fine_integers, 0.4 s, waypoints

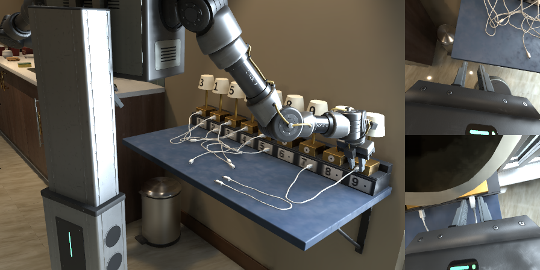R 546 -641 96, 43 -15 -89, -34 -94 0, 25. L 410 333 199, 53 -22 -82, -39 -92 0, 25. Base. Camera -754 -725 604, 83 45 -33, 49 -87 3
54640,-64128,9553,29366,-5178,7020,2484,40994,33286,19949,28313,-5702,8888,2484,0,0,0

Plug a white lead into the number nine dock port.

49515,-62205,12527,29365,-5193,7016,2484,41042,33246,19942,28316,-5705,8883,2484,-12,-1,-5
